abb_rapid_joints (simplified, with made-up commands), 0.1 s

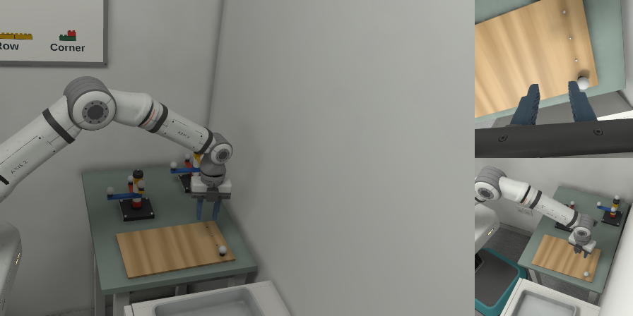R joints -19 46 76 0 59 109, 672 208 130, -1 0 -100, 100 -1 -1, 36. Torso joints 492. Camera 438 -899 968, 23 84 -49, 97 -18 14
MoveAbsJ [-18.7,45.7,76.0,0.3,58.7,109.0], v10, fine, tool0;
g_MoveTo 36.1;
Set_torso [492.3];

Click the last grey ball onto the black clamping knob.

MoveAbsJ [-15.9,51.2,69.7,0.0,59.1,106.3], v400, fine, tool0;
